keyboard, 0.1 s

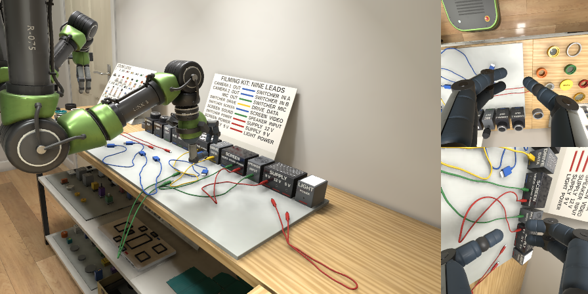R -8 298 841, 43 71 57, 32 -70 64, 29, tips 0 -24 130, 12 22 131, -12 22 131. L -510 216 1199, 0 100 1, -56 -1 83, 24, tips 0 21 146, 12 -19 147, -12 -20 147. Base. Camera 447, 2 33 95, 100 -7 0

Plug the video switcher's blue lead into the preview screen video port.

R> f5 w9 i2 e5 j3 x1
